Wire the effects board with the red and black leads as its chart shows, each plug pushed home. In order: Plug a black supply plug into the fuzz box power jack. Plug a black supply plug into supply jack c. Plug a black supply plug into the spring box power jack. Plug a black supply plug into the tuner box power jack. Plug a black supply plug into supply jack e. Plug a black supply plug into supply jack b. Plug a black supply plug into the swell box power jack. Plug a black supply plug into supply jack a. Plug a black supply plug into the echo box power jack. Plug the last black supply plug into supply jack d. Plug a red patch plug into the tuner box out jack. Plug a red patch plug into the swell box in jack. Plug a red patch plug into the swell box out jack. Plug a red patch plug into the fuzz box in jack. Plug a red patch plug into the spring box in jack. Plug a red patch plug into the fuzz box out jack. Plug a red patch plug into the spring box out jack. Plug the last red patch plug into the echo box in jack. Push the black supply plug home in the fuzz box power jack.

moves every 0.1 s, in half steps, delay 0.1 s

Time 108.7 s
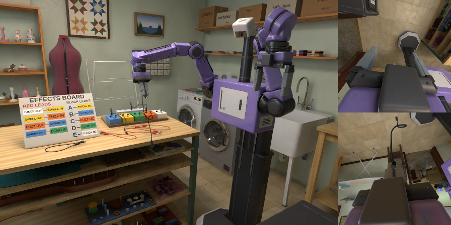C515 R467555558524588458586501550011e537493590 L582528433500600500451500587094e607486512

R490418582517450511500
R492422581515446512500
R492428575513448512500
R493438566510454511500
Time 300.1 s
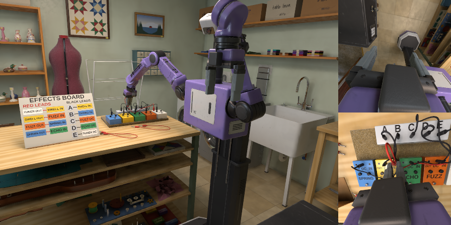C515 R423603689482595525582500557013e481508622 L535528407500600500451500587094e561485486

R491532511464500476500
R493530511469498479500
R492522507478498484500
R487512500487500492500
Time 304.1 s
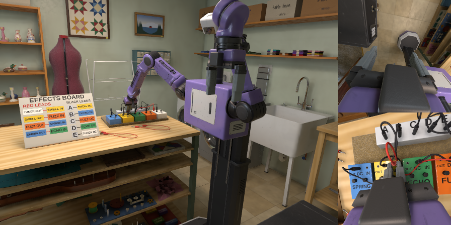C515 R422613685470582550586500551013e473510611 L536528407500600500451500587094e561485486

R500532506495468498500
R499534504495482498500
R498532505495502498500
R497526503497518497500
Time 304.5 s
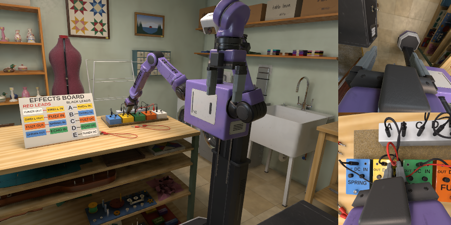C515 R422615685463582545577500563013e479509619 L536528407500600500451500587094e561485486

R497520503497524497500
R499506503497518499500
R499494503
R501492502
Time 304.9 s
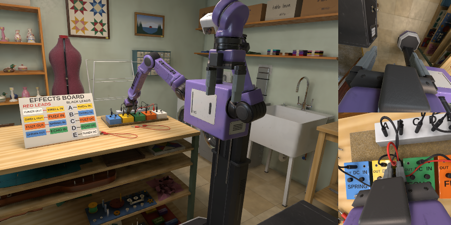C515 R422617685469582548584499555013e473511613 L535528407500600500451500587094e561485486

hold
hold
hold
R501492502500500500510
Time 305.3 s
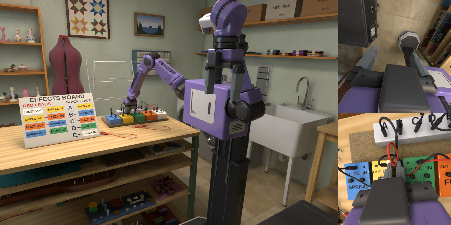C515 R422617685470583547584500554013e474510613 L535528408500600500451500587094e561485486

hold
R500494500
hold
R501498496
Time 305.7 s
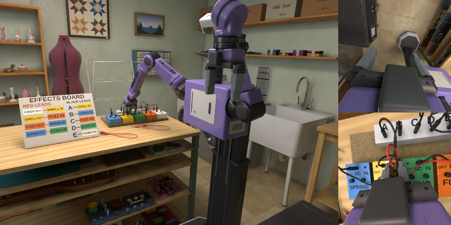C515 R422615686470583547584500554023e474510613 L535528407500600500451500587094e561485486

R504490492
R509472484
R518452473497500499500
R522426461492502496500
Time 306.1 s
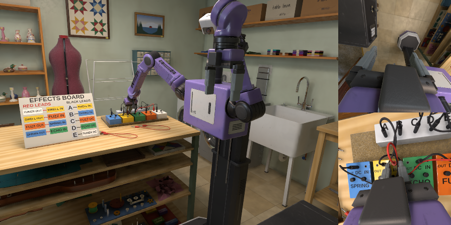C515 R422614685470583547584500554023e474508612 L535528408500600500451500587094e561485486

R525402451484506491500
R523380443479512488495
R516364444473520484500
R509352446471528485495
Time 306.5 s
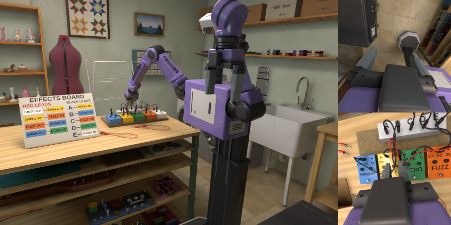C515 R426599677474587542586501551017e481498603 L535528407500600500451500587094e561485486

R499346449472538486500
R494346451473544490497
R489352451474548492500
R487368450472552493500
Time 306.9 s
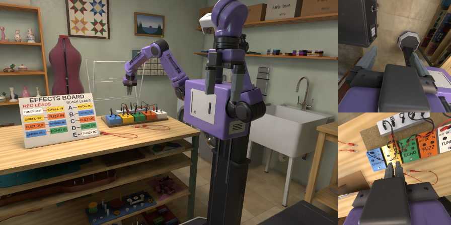C515 R427574668488594531594501534009e486492592 L535528407500600500451500587094e561485486

R485394446470554493500
R485428444469558496500
R482462441466562499500
R479484440465566504504
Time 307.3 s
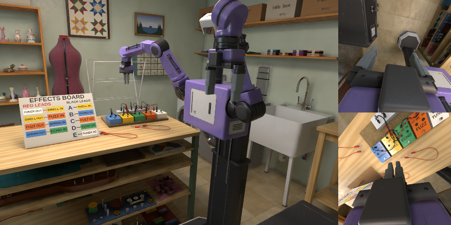C515 R425554659499598517600501503009e486492591 L535528407500600500451500587094e561485486

R476496438465568508500
R476498438466570512503
R474498437467570514500
R472498438468568517503
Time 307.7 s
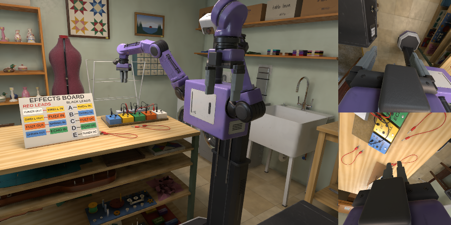C515 R421552649498600498593501464016e485493594 L535528407500600500451500587094e561485486

R470498438469568521500
R469498441472568524500
R470496443475568526500e520484449
R470496445478568529505e515488427
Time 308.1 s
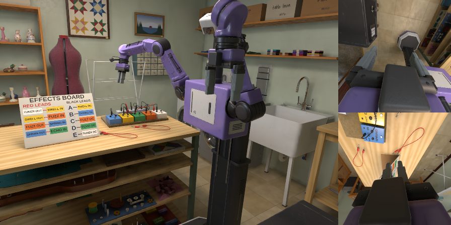C515 R417552638483597483571501430019e489490592 L535528407500600500451500587094e561485486

R469496447483568531500e517490416
R470496449486568532503e525492413
R468494452488566534500e530496409
R472500455492564532500
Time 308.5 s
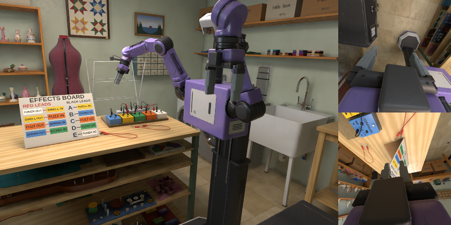C515 R411552629459590484537501407027e492489578 L535528407500600500451500587094e561485486

R473512459496560531500
R479538463498550526503
R483572470500538519500
R488606477500524513500e480524467
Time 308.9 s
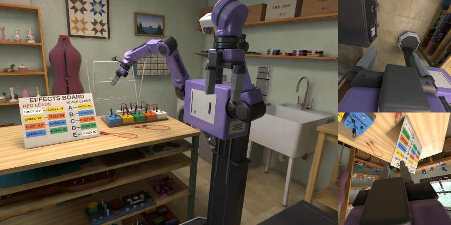C515 R407553621440580499502500400030e496490563 L535528407500600500451500587094e561485486

R490636482e461524492
R494654487e445526513
R495662487e433530525
R495666487e423544527
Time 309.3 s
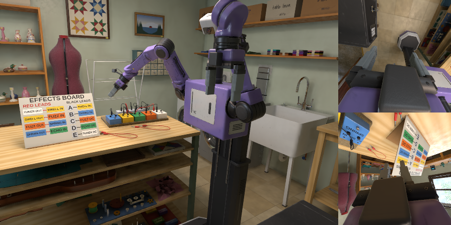C515 R405574617436577505491500400030e491494560 L535528407500600500451500587094e561485486

R497666486e414560521
R497658486e413576511
R496644489501500502500e419582505
R497618491e434576500
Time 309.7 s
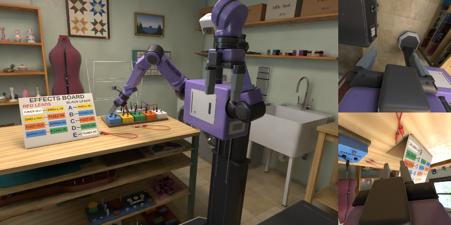C515 R404602615437577506491500400030e477503563 L535528407500600500451500587094e561485486

R497584492
R498550494
R499524496
hold
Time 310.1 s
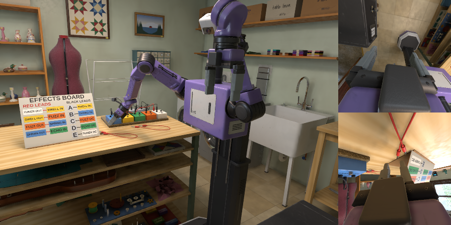C515 R404619614436577506491500400030e468514563 L535528407500600500451500587094e561485486

hold
hold
hold
B493500500
B481500500
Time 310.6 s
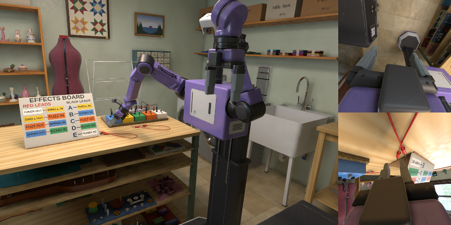C515 R404620614436577506491500400030e468515563 L535528407500600500451500587094e561485486

B468500500
B456500500
B446500500
B440500500
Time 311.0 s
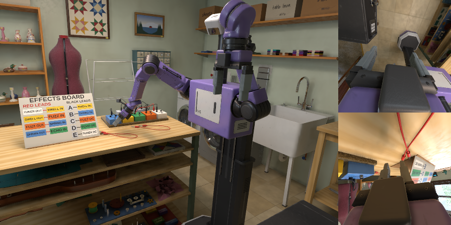C515 R414620619436577506491500400030e478515569 L545528413501600500451500587094e571485492

B436500501
B435500501
B438500500
B444500500
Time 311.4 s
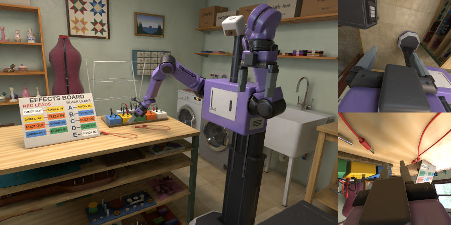C515 R437620632436577506491500400030e501515582 L569528426500600500451500587094e594485505

B452500500
B462500500
B475500500
B489500500
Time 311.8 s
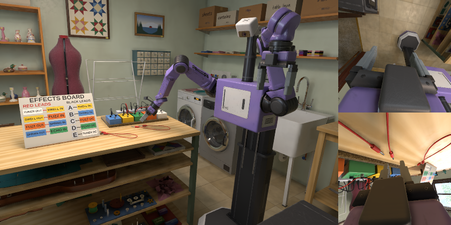C515 R456620643436576505491500400030e519515592 L588527437500600500451500587094e612485515

hold
hold
hold
hold
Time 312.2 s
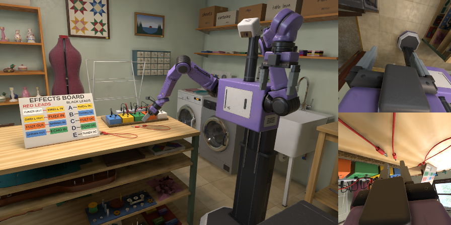C515 R457620643436577505491500400030e521515593 L589528437500600500451500587094e615485516

hold
R494504502500500500492
R484512501
R467524503
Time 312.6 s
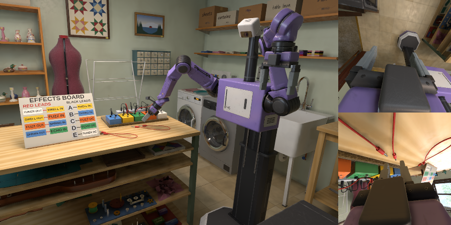C515 R457620644436576505491500400029e521515593 L590527438500600500451500587094e615485516

R457532504500502500500
R453542506
R455546505
R463544504
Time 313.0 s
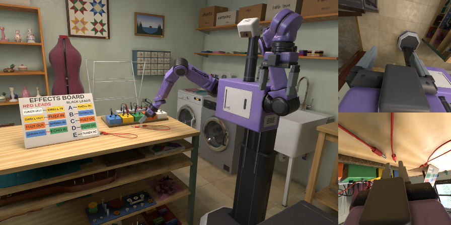C515 R451625644436577506491500400022e518520595 L589528437500600500451500587094e615485516

R475538502
R485528501e487530500
R494518500
R498510501
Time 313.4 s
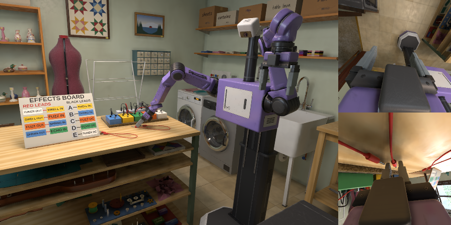C515 R446632645436577506491500400022e514526597 L589528437500600500451500587094e615485516

R500504500
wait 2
R502500499
R506500500
hold
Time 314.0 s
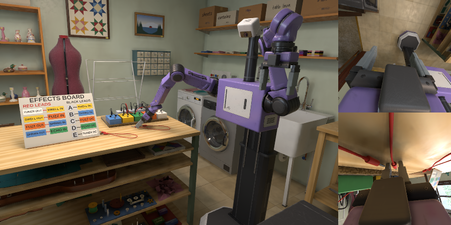C515 R445633645436576506491500400022e513528597 L589528437500600500451500587094e615485516

R504500501500500500478
hold
hold
hold
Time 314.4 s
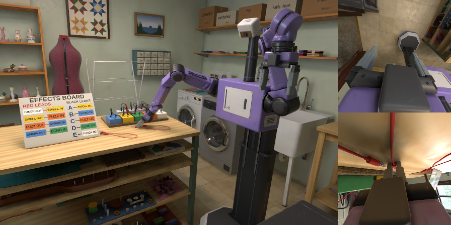C515 R446633645436576506491500400012e514528597 L589528437500600500451500587094e615485516

hold
R500490500
R499476498
R499450496499498498500
R502426489499492496500e528438503
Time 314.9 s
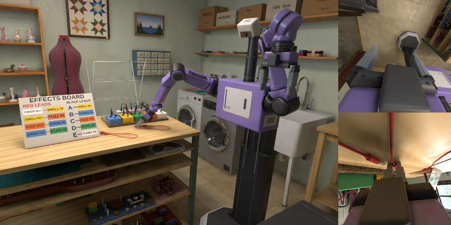C515 R446631644436576506491500400012e514526597 L589528437500600500451500587094e615485516

R507396477499484492500e547412503
R515374463500474487500e563400499
R521354450500466481500e578396492
R528346441500458477500e586408479
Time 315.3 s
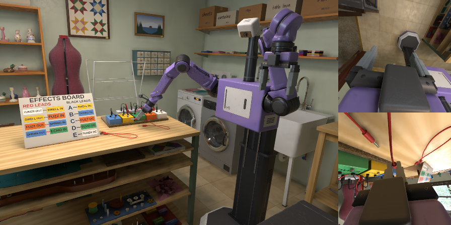C515 R447616641438579501499500400012e521513597 L589528437500600500451500587094e615485516

R533342436502454476500e586426466
R537342436505452473500e582442461
R540342438508452474500e577454465
R538342438508452474500e570460476
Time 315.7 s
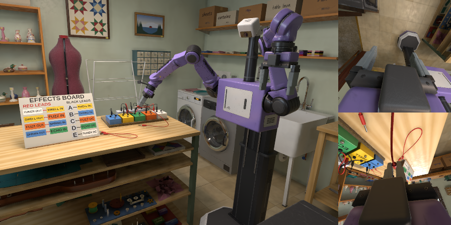C515 R452590631450586488524500403012e535499592 L589528437500600500451500587094e615485516

R538342438510452473500e563466487
R536340439510452475500e554468498
R537340441513452476500e547472507
R537338441514452478500e539474516
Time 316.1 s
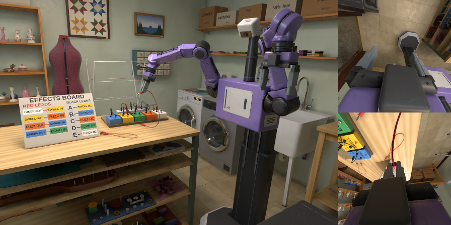C515 R459560619469593481553500415012e547493589 L589528437500600500451500587094e615485516

R537338441516450478500e530478526
R537340441516452480500e518482534
R534354446517454481500e506486536
R530376452516458486500
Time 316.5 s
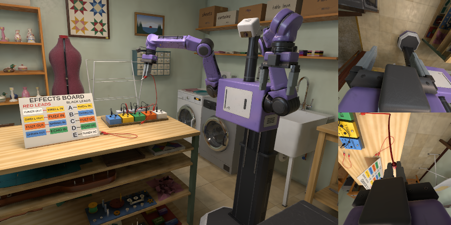C515 R465532609485598484574500433012e553489592 L589528437500600500451500587094e615485516

R525424462515464488500
R517480471512472492500
R510546480
R502596489503490497500
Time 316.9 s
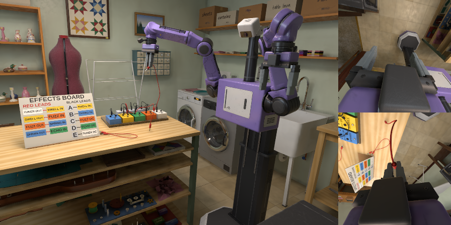C515 R470521603494599491586501449012e553488596 L589528437500600500451500587094e615485516

R496624506505492496500e495518455
R484630522509488495500e474526462
R468624549518478492500e445536477
R450614575526468489500e421544493
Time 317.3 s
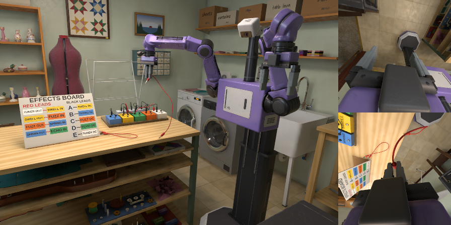C515 R468541604497600494589500455012e553490589 L589528437500600500451500587094e615485516

R431604600536456488500
R418596617544448487500
R409592627549444489500
R405588630551442495500
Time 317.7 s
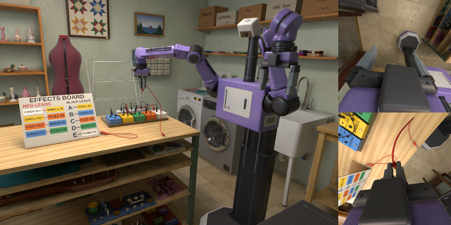C515 R457559620504599515598499479012e538499589 L589528437500600500451500587094e615485516

R402586631552440499500
R401584630554440503500e432588505
R397582629554440509500e440588504
R396582627553440513500e447588506
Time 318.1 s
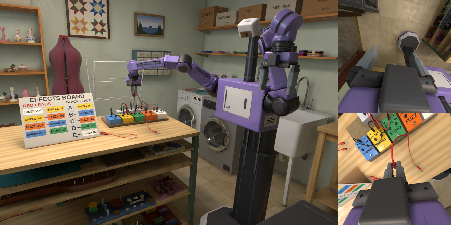C515 R440574642495590543599499513012e523513592 L589528437500600500451500587094e615485516

R395580623550440516500e454586514
R398578620546444518500
R408572608538452519500
R421566597529462517500
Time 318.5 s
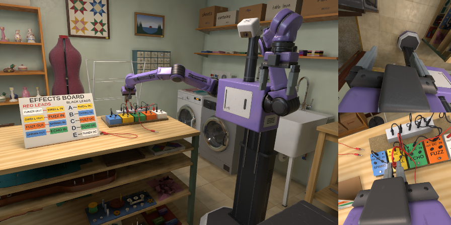C515 R422588662471574561590499544012e514528595 L589528437500600500451500587094e615485516

R440558578520474514500
R458548561
R473534539
R485522524
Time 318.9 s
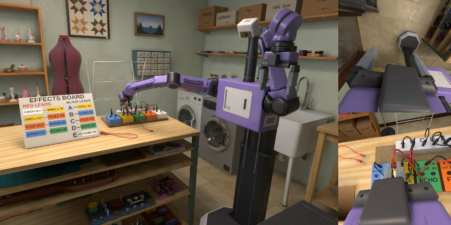C515 R412598676458565563583499556012e508540604 L589528438500600500451500587094e615485516

R491512511501498502500
R498504505
hold
hold
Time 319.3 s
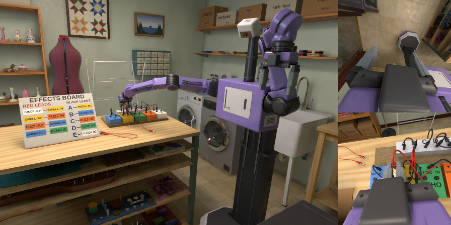C515 R410601678456564563582500557012e507544608 L589528437500600500451500587094e615485516

hold
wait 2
R495508504
R492518507
R491530510
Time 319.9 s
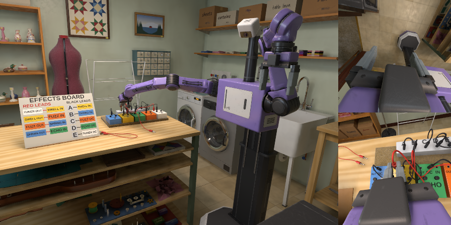C515 R410601678456564563582500557012e507544608 L589528437500600500451500587094e615485516

R493536509
R496536506
R499530503
R500522500
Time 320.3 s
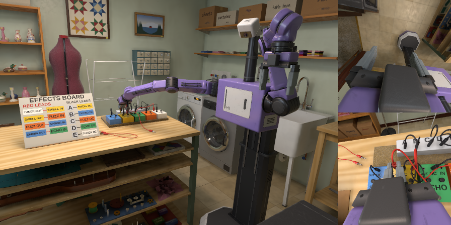C515 R409606679456564563582500557012e507549611 L589528438500600500451500587094e615485516

R500514500
R500508500
hold
R500502500
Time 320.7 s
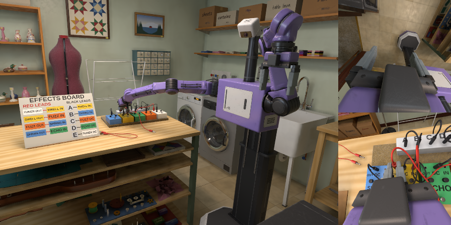C515 R409609679456564563582500557012e507552612 L589528437500600500451500587094e615485516

hold
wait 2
R500508500
R498518501500502500500
R499528503500512500500
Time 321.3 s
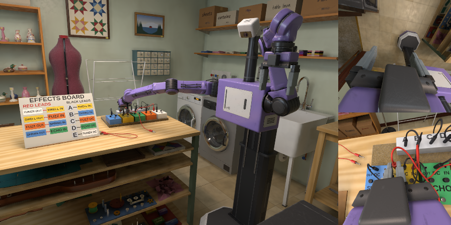C515 R408610679456564563582500557012e506552612 L589528437500600500451500587094e615485516

R499530503500520500500
R499532503498510501500
R499528503497492499500
R499528504497474499500
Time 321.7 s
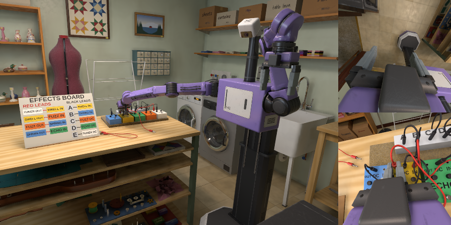C515 R408613679461563567586500551012e507558616 L590528437500600500451500587094e615485516

R499530504497468497500
R499528503497482497500
R499524503497502497500
R497522503497518499500
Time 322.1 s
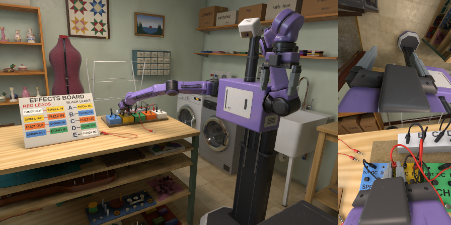C515 R408615679451563560577500563012e506554612 L590528437500600500451500587094e615485516

R499516503499524498500
R499506503497518499500
R499496503
R499494503
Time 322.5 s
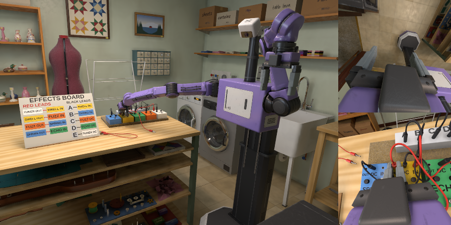C515 R408616679458563565584500554012e507559615 L590528437500600500451500587094e615485516

hold
R500492500
hold
hold
hold
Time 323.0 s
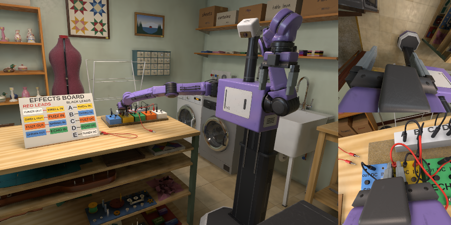C515 R408616679460565564585500553012e507558615 L589528438500600500451500587094e615485516

R500492500503500501510
hold
hold
hold
